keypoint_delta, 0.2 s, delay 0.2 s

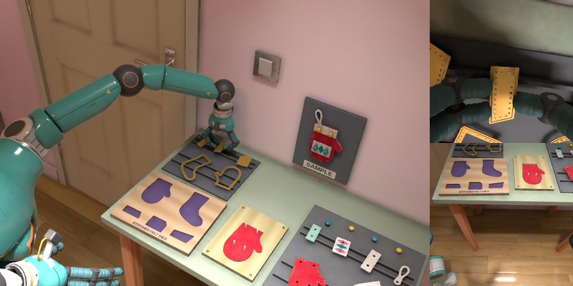R -219 766 549, 44 60 67, 86 -6 -51, 126, tips 0 -75 146, 12 74 147, -12 74 147. L 64 1032 1223, 1 100 1, 89 0 -45, 16, tips 0 18 129, 12 -15 131, -12 -15 130. Base. Camera 1053, 3 64 77, 100 -4 0

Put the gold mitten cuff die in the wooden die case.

L469490461485501512509500489t500497498i500503499m500503499
